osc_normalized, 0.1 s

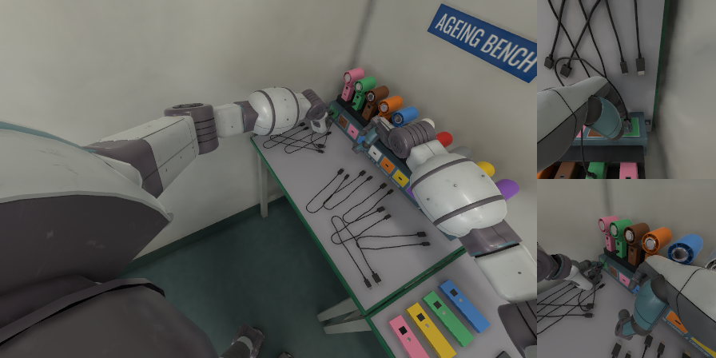R 791 90 117, 0 50 -86, 100 1 0, 32, tips 24 22 136, 24 94 138, 9 54 93. L 952 263 48, 97 -10 -22, 23 20 95, 0, tips 21 -47 153, 25 -68 155, 9 -56 79. Base. Camera 105 40 743, 48 31 -82, 54 -84 0

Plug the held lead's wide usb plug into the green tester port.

[0.000, 0.000, 0.000, 0.000, 0.000, 0.000, 0.46, 0.000, 0.000, 0.000, 0.000, 0.000, 0.000, 0.000, 0.000, 0.000, 0.002, -0.001, -0.001, 0.000, 0.000, 0.000, 1.00, 0.000, 0.000, 0.000, 0.000, 0.000, 0.000, 0.000, 0.000, 0.000, 0.000, 0.000, 0.000]
